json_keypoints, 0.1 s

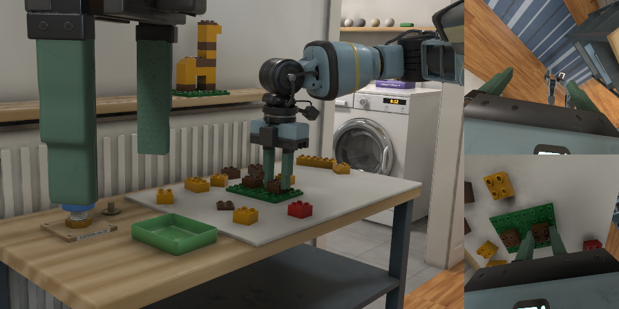R 430 -449 839, 0 0 -100, -85 53 0, 30. L 464 317 1042, 0 0 -100, 0 -100 0, 110. Base. Camera 354 602 1103, 16 -97 -20, -99 -16 3
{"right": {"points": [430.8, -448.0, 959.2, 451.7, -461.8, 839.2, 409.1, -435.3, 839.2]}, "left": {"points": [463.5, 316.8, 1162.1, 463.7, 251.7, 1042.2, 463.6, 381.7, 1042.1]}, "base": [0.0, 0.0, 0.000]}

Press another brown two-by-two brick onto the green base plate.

{"right": {"points": [430.6, -447.7, 953.4, 439.3, -453.6, 833.5, 421.4, -442.5, 833.4]}, "left": {"points": [463.6, 316.7, 1161.6, 463.7, 251.6, 1041.7, 463.6, 381.6, 1041.5]}, "base": [0.0, -0.2, 0.000]}
